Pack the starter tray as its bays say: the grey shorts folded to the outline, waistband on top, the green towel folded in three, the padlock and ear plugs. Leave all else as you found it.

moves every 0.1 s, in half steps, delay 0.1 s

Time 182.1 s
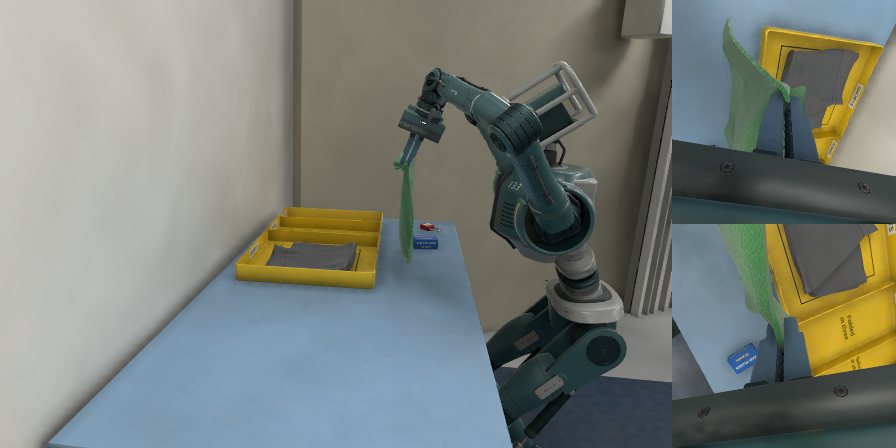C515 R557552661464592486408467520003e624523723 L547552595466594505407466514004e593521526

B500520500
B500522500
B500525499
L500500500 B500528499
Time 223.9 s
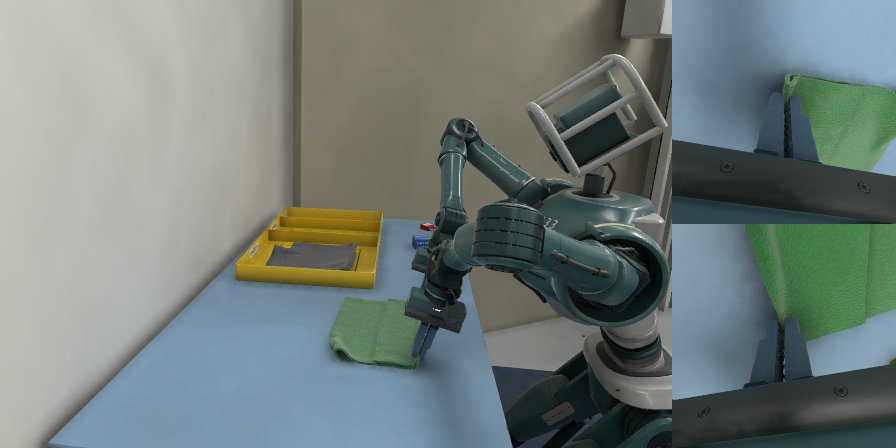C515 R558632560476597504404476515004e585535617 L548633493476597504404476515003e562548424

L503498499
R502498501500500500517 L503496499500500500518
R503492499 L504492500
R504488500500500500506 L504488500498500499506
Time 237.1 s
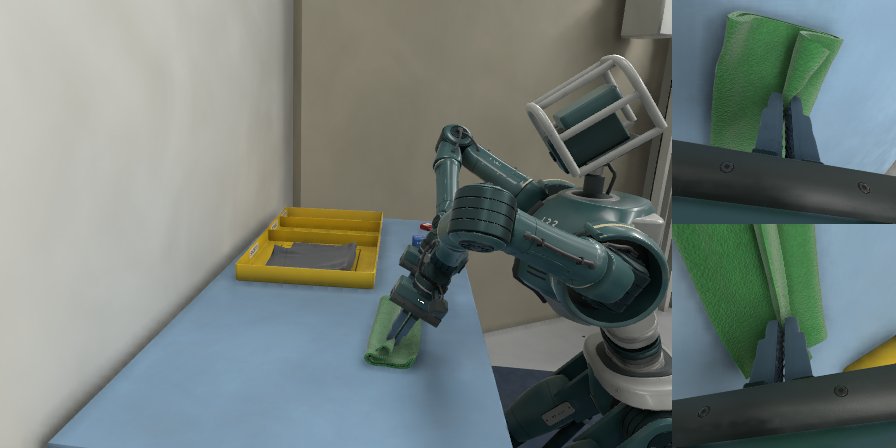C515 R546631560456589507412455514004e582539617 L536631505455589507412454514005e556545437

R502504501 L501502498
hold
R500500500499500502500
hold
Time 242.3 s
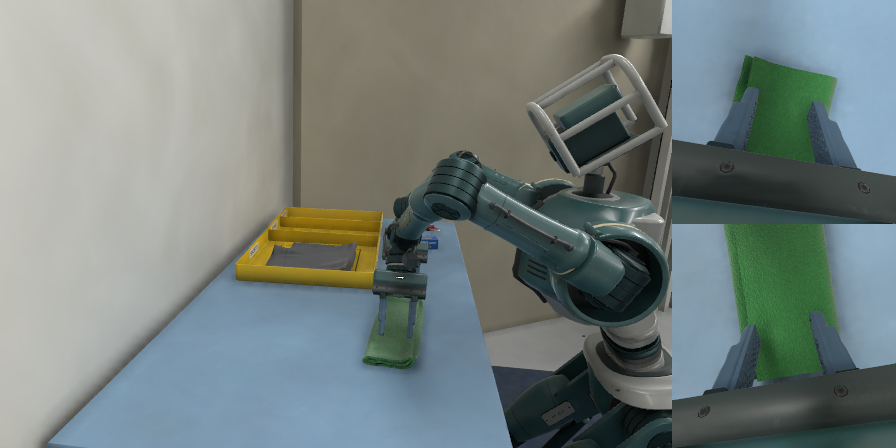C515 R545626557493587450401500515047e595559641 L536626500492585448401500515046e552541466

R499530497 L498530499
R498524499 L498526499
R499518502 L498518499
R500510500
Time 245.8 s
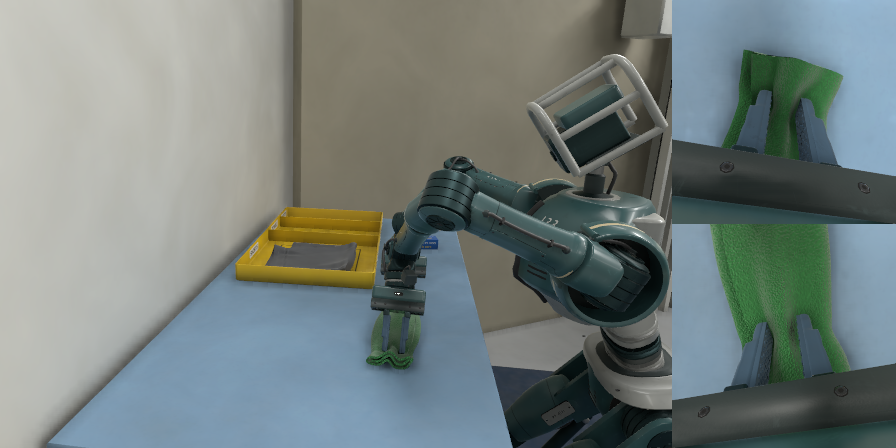C515 R545635555492586450401500515021e592563639 L536634499491585448401499515021e550546467

R502508501501500498494 L499508497501500498494
hold
R502508501503500499494 L500506500501500498494
hold
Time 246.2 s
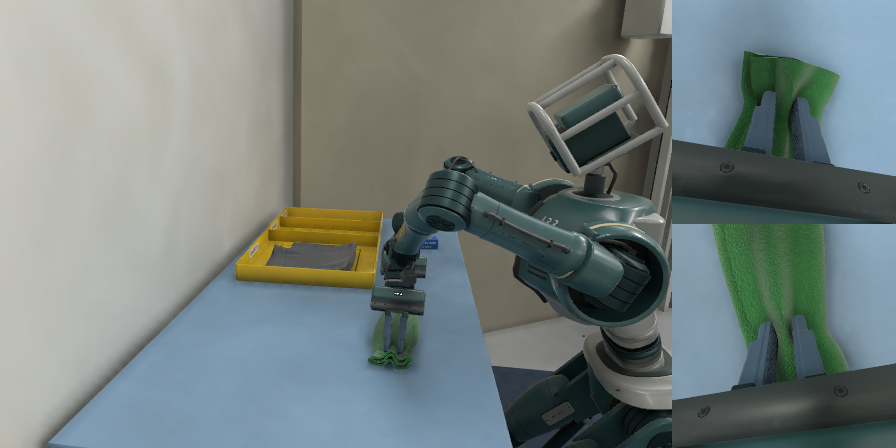C515 R545635555492586450401500516014e591563639 L536634499492585448401500515014e550546467

L499508497
R500510500 L499508497500500500500
L501506498
R502508501500498500490 L501506498500500500490
hold
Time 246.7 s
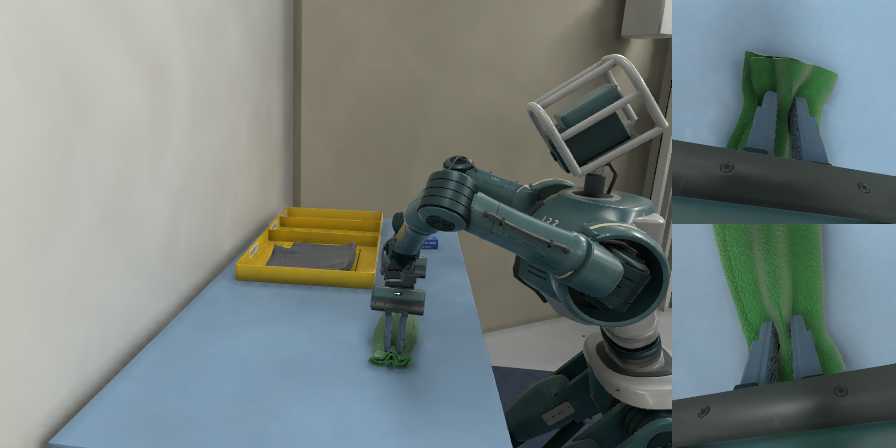C515 R545635555492587450401500516014e591563639 L536634499492585448401499515014e550546467

R502508501501500498497 L499508497500500500497
hold
R502510501 L501506498
R502510501501500498490
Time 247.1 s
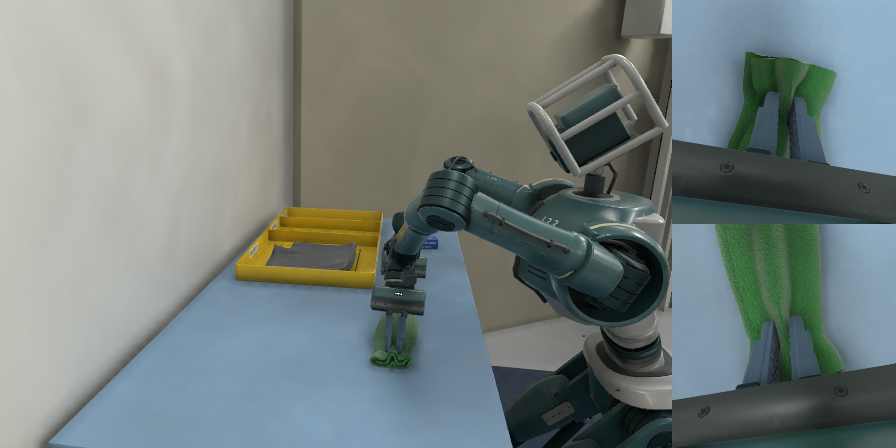C515 R545635555492586450401500515012e591563639 L536634499491585448401499515011e550546467

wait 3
L499508497
hold
hold
L501506498
hold
hold
R502506501 L499504497
R502500501 L499498497
R502492501 L501490498
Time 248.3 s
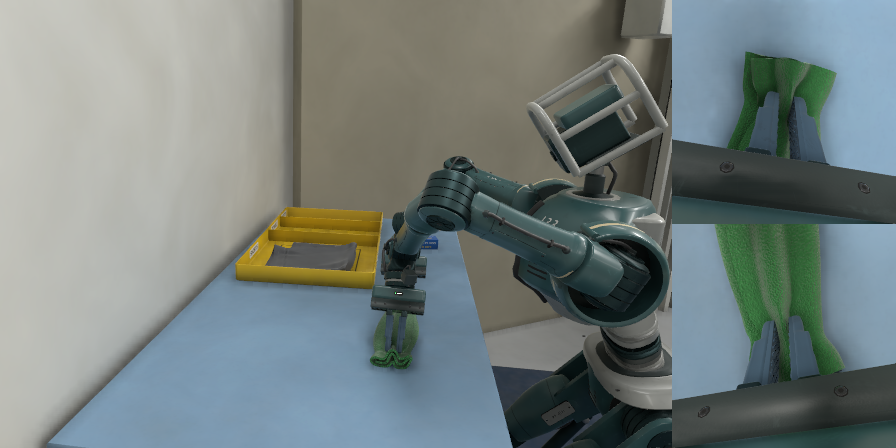C515 R545635555492586450401500516011e592563639 L536634499491585448401499515011e550546467

R502484501 L501482498
R500474500 L501476498499500497500
R500468500502498501500 L498470499498500499490
R500466500 L498468499
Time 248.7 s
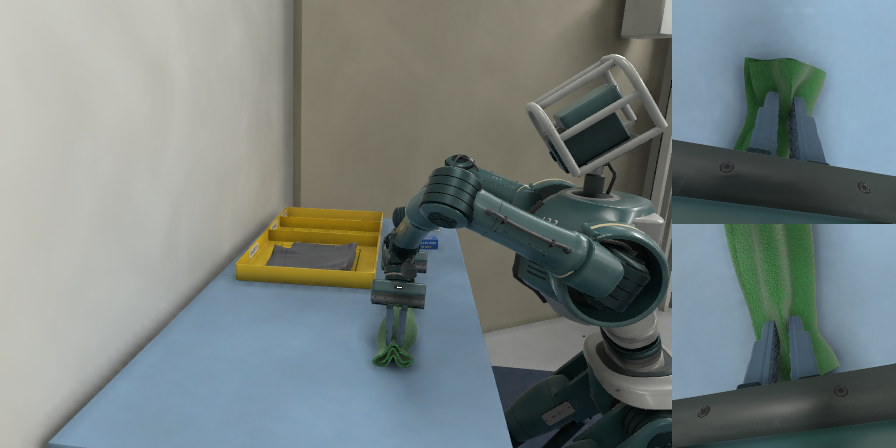C515 R545630555493586450401501516011e592562639 L536630499492585448401500515011e551544465

R500468500 L500468500500500500500
R500468500 L500468500
R500468500 L500470500
R500468500 L500468500e511480496
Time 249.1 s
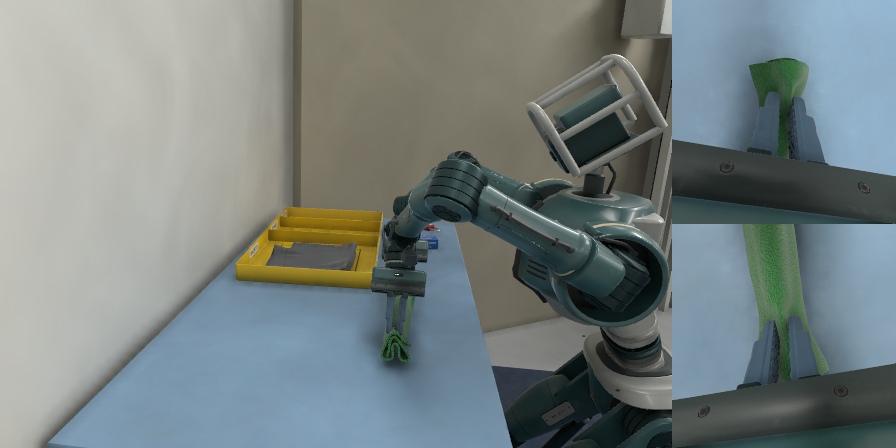C515 R545624555493587451401500515011e593559640 L536623499492585448401500515010e552541464

R500466500 L500468500e512480497
R500466500 L500468500e511482496
R500468500 L500468500
R500468500 L500468500498500499500
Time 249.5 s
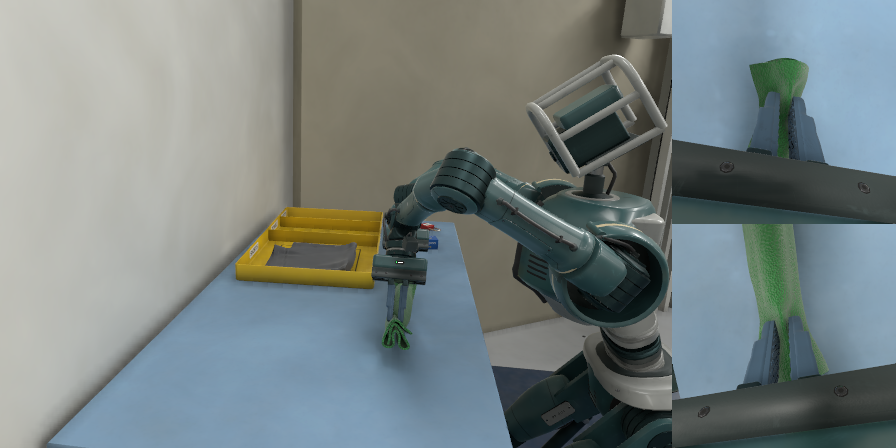C515 R545616555493587451401500515011e595557640 L536616499492585448401500515010e554537463

R500470500 L498470499
R500470500 L500472500
R501474498503498499500e501482494 L500476500
R501482498 L500484500500500500500
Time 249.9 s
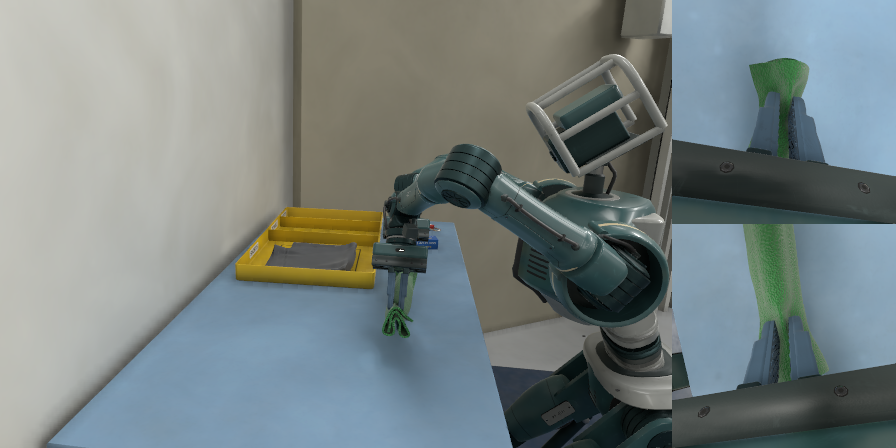C515 R545610555493587451401500515011e596555640 L536610499493585447401501515010e556535461

R500490500 L499490497
hold
hold
hold
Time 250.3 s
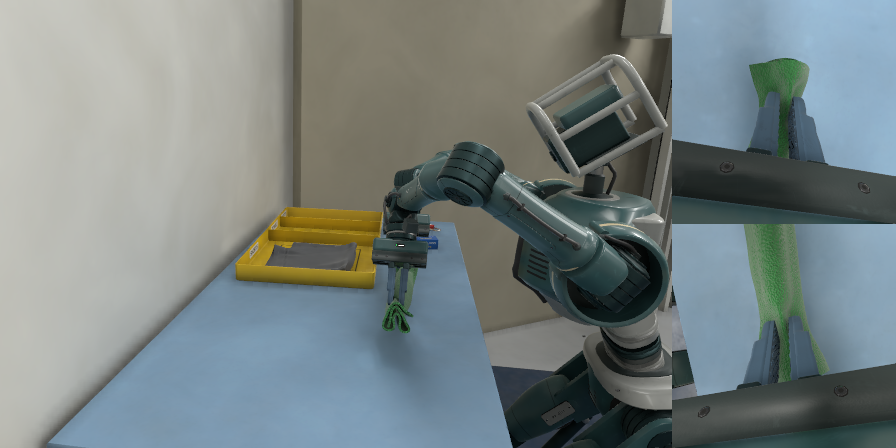C515 R545608555493587452401500514011e596553639 L536608499493585447401501515010e557534461

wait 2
L500500500
B500499500
B500497500
B500494500
B500490500
B500487500
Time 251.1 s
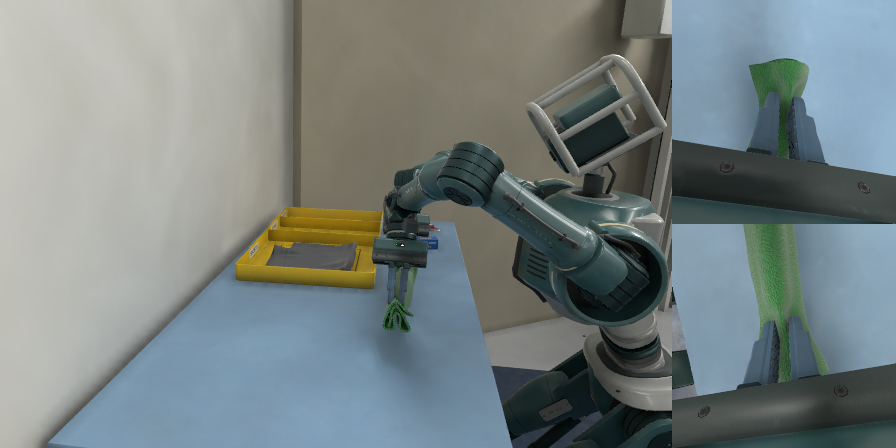C515 R545608556493587452401500514011e596553640 L536608500493585447401501515010e557534462

B500484500
B499481500
B499478500
B499475500
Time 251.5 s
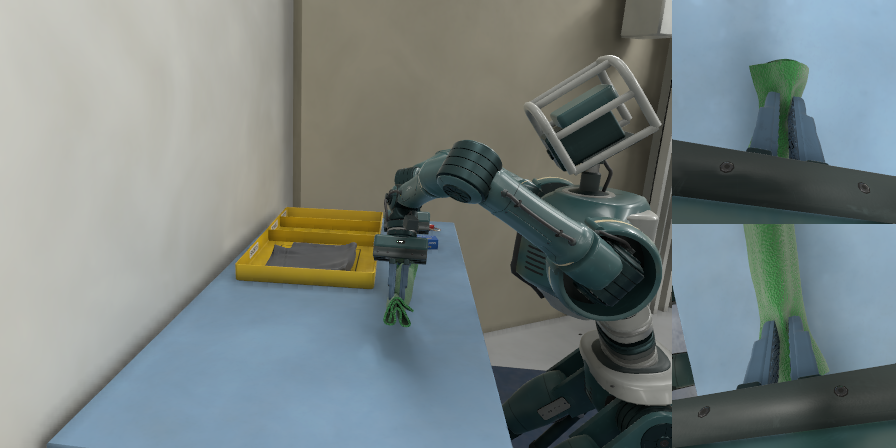C515 R546608562493587452401500514011e597553646 L537608506493585447401501515010e558534468

B500473499
B500470499
B500468500
B499466500
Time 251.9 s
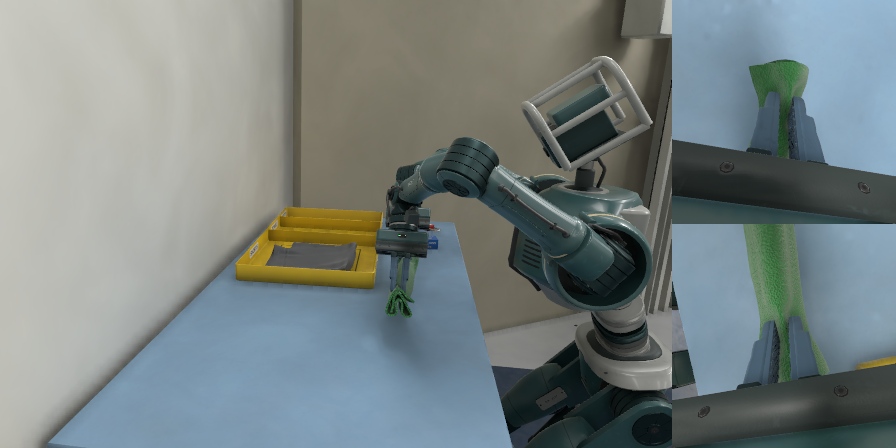C515 R548608573493587452401500515011e599553658 L539608518493585447401501515010e560534480

B499465500
B499463500
B499462500
B499461500
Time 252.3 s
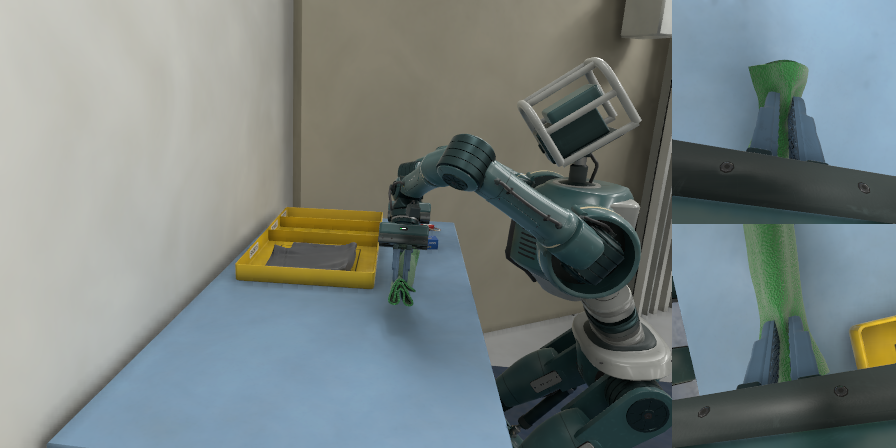C515 R550608588493587452401500515011e601553672 L541608532493585447401501515010e562534494

B500460499
L500500500 B500459499
B499459500
B499460500
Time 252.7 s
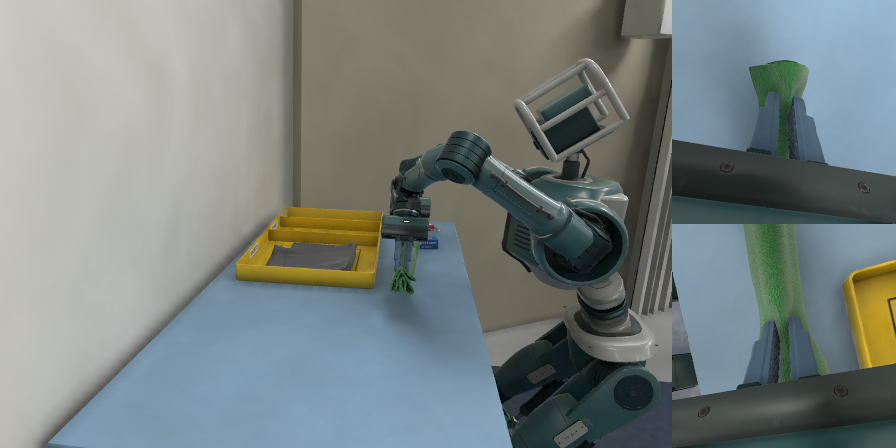C515 R553608605493587452401500515011e604553689 L544608549492585447401501515010e565534511

B499460500
B499461500
B499462500
B500463499
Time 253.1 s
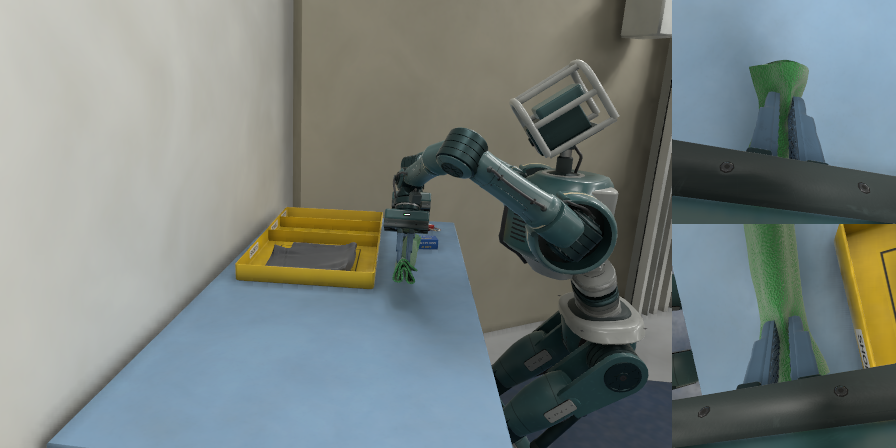C515 R556608622493587452401500515011e607553706 L547608566492585447401501515010e568534528

B500464499
B500466500
B499469500
B499471500
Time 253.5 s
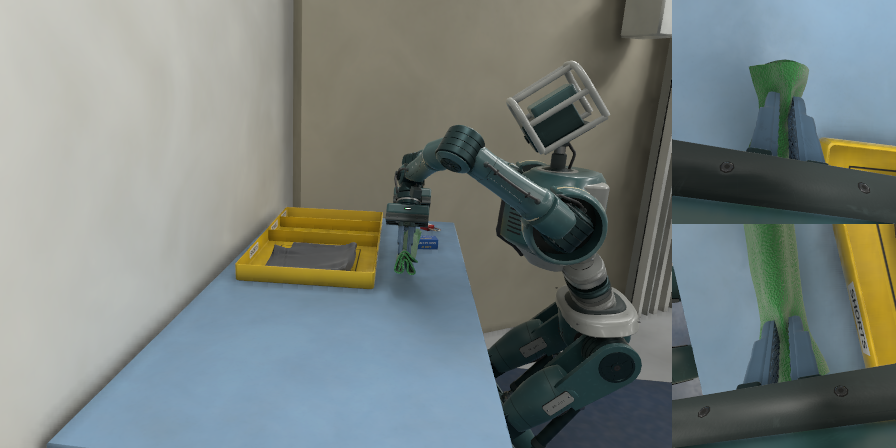C515 R559608637493587452401500515011e610553721 L549608581492585447401501516010e570534543

B499473500
B500475500
B500478500
B500481500
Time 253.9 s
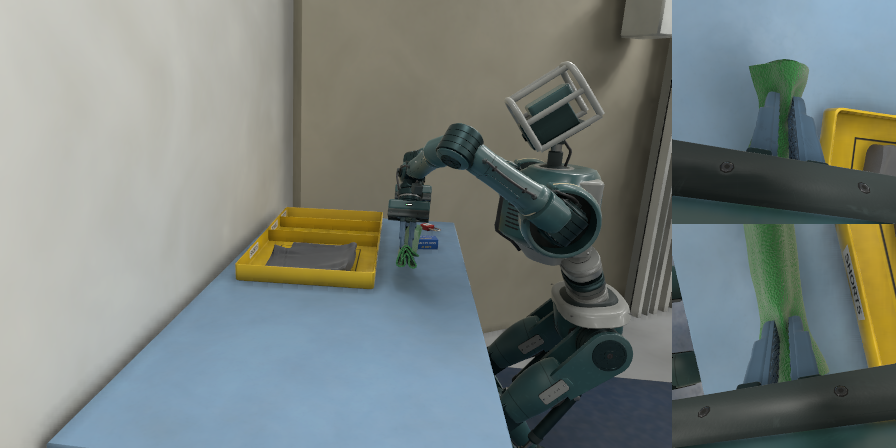C515 R561608648493587452401500515011e612553732 L551608593492585447401501516010e572534555

B499484500
B499487500
B500491500
B500494500
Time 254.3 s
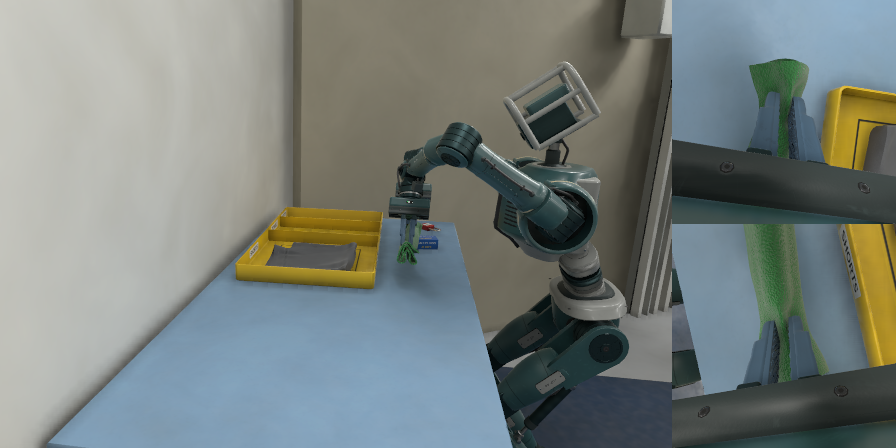C515 R562608655493587452401500515011e613553739 L553608600492585447401501516010e573534562

hold
B500499495
B501498486
B502497474
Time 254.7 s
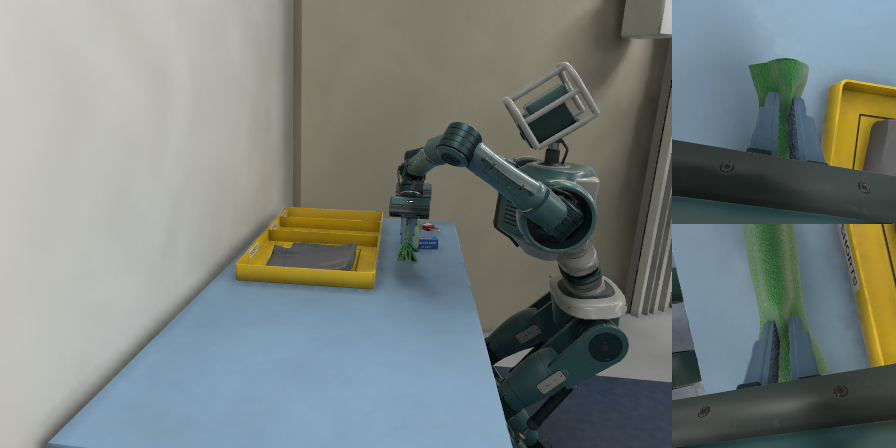C515 R562608657493587452401500515011e614553741 L553608601492585447401501516010e573534564

B503495462
B504494451
B505493442
R499500502500502500500 B505492435
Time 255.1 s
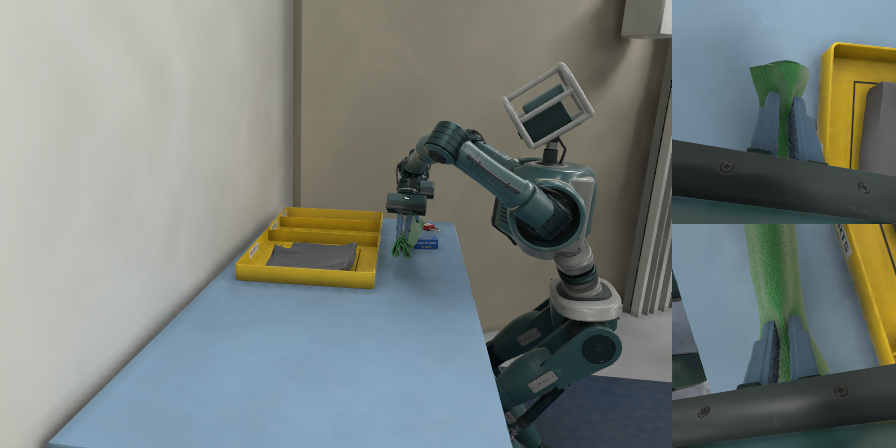C515 R566608669488587453403500525011e626553747 L550608614487585449403501526010e567534575

B505491428
B505490423
B506490420
B506490420
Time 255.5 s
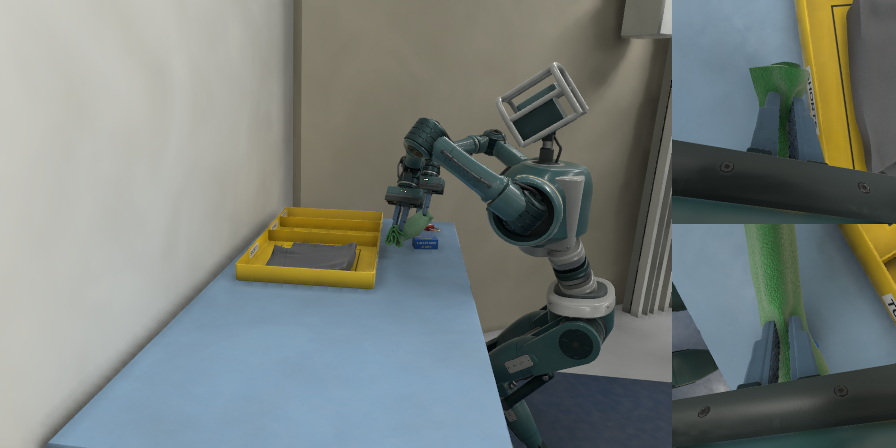C515 R576608691478587456410500545011e651553755 L550608641477585452411501545010e558534599

R500500500500502500500 B506491421
B505491424
B505491428
B505492434
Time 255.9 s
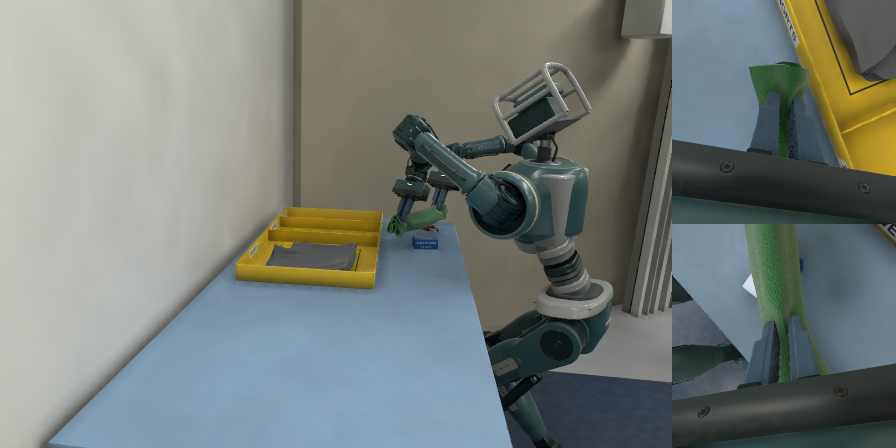C515 R592608713469587462423500564010e680553758 L555608670466585459423501564010e554534627

B504493443
B503494453
B503496463
B502497474
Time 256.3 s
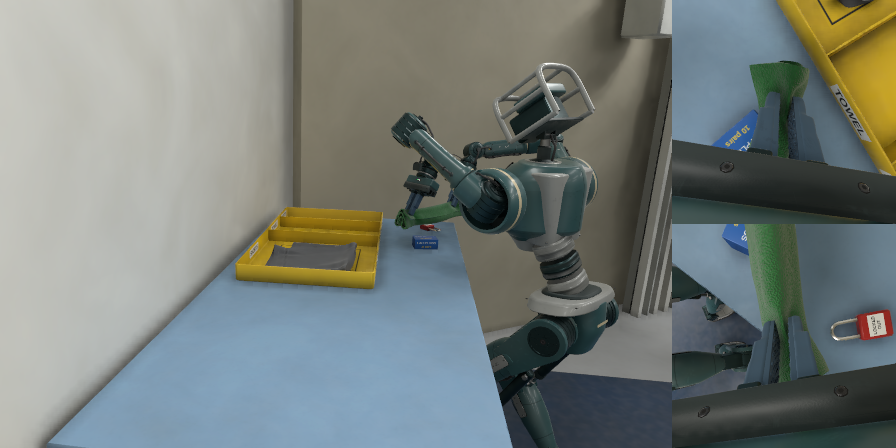C515 R608608727463587468436500577010e703553756 L564608691460585465436501577010e555534649

B501498486
hold
hold
hold
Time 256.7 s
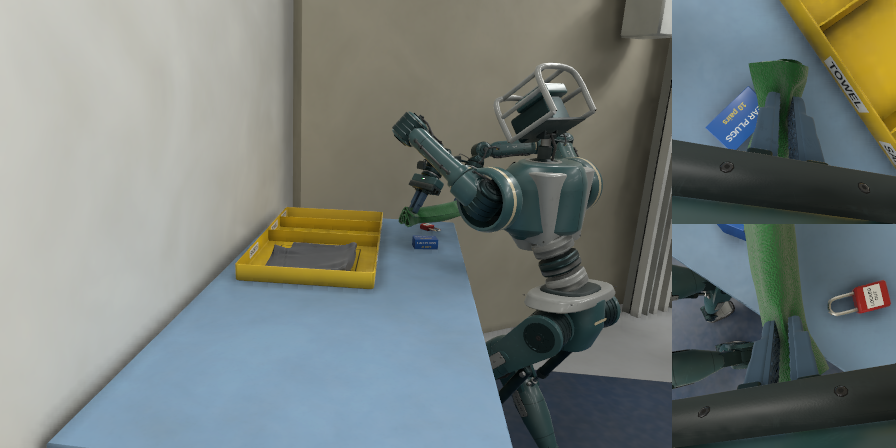C515 R613608730461587470440500580010e709553754 L568608697458585467440501580010e556534655

hold
hold
R498500499 L497500501
R496500498500502500500 L496500500500502500500
R492498498500504500500 L489498499
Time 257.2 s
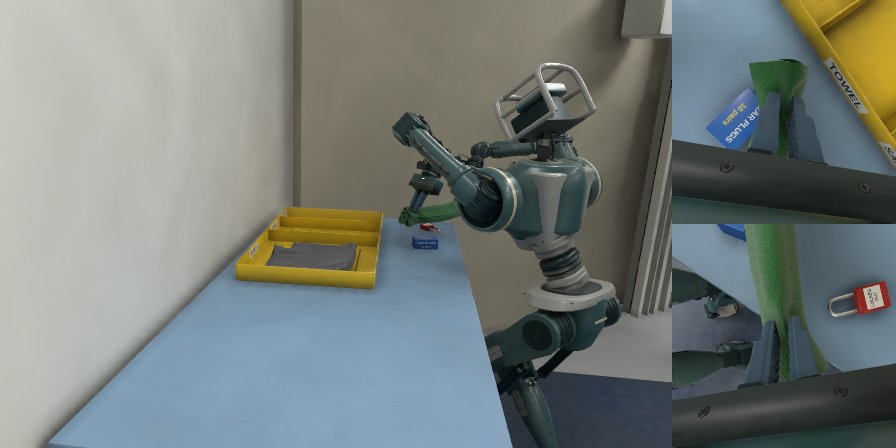C515 R613608730461587470440500580010e709553754 L567608696458585468440501580010e556534655

R487498498 L484498501500504500500
R484496497500504500500 L479498503500506500500
R480498495500506500500 L474498503500506500500
R474496494499508502500 L468496502500508500500
